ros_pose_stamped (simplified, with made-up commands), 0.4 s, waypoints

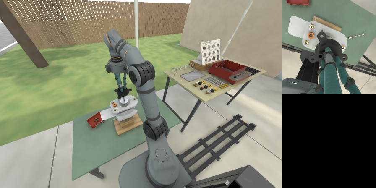R 539 15 454, 0 -1 -100, 91 -41 1, 28. Base. Camera 14 132 864, 66 -34 -67, -45 -89 0
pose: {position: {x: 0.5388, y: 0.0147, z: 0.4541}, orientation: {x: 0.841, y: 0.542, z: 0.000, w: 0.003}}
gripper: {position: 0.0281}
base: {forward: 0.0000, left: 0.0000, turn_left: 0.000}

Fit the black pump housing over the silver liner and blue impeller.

pose: {position: {x: 0.5393, y: 0.0153, z: 0.3992}, orientation: {x: 0.843, y: 0.538, z: 0.003, w: 0.000}}
gripper: {position: 0.0001}
base: {forward: -0.0001, left: 0.0001, turn_left: 0.000}
